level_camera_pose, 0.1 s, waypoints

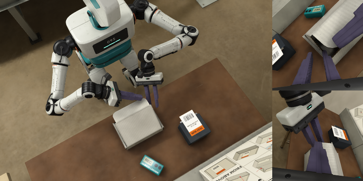R -47 1177 405, 85 52 2, 27 -41 -87, 0. L 23 1243 388, 13 67 -73, -95 29 9, 26. Base. Camera 1330, -5 93 35, 100 5 0
R488794351585552502527459413000 L506811347513567427405529509026 B500500500

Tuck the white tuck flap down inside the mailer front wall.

R491801347581558509530471409000 L507813348514567427401508489027
